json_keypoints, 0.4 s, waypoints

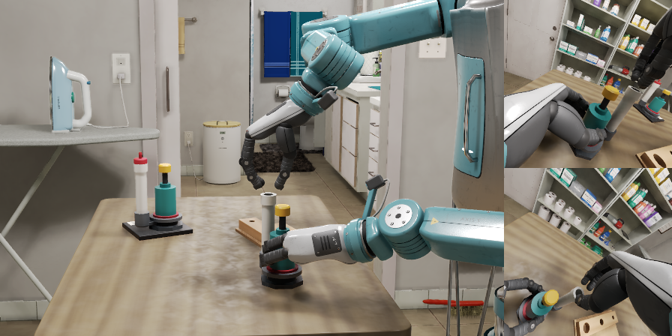R 472 67 876, 0 0 -100, 98 -18 0, 20, tips 15 29 124, 21 64 125, 4 63 125. L 446 116 769, 45 -77 -45, -87 -50 -1, 33, tips 22 -21 124, 22 -69 125, 5 -69 125. Base. Camera 417 1245 1136, 7 -98 -20, -100 -7 0
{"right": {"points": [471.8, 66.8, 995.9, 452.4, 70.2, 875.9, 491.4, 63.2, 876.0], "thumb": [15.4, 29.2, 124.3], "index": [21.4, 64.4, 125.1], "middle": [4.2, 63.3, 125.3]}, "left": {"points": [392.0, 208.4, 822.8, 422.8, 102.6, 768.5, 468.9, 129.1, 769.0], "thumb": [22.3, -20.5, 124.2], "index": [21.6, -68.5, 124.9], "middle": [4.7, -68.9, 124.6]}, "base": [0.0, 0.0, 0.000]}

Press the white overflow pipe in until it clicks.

{"right": {"points": [472.9, 66.9, 993.5, 459.8, 69.1, 873.5, 486.2, 64.4, 873.5], "thumb": [15.5, 35.7, 124.3], "index": [21.4, 57.9, 125.1], "middle": [4.3, 55.6, 125.3]}, "left": {"points": [391.5, 208.7, 815.2, 428.2, 107.2, 759.3, 461.4, 126.4, 759.4], "thumb": [17.1, -44.6, 118.2], "index": [20.3, -53.6, 120.9], "middle": [4.9, -62.4, 123.1]}, "base": [0.1, 0.0, 0.000]}
